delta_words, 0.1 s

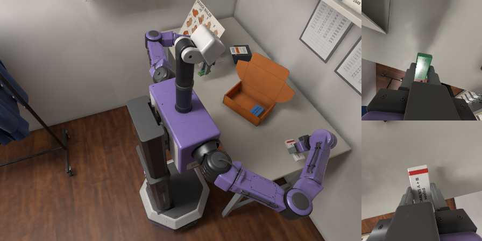R 590 1004 519, -7 96 27, 97 0 26, 44. L 166 1004 1085, -12 99 -8, 53 0 -85, 32. Base. Camera 1086, 1 82 57, 100 -1 0

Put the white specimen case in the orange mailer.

R left 8 up 21 away 11 cw 1 close 8 L right 0 tipaway 0 close 8 B500500500
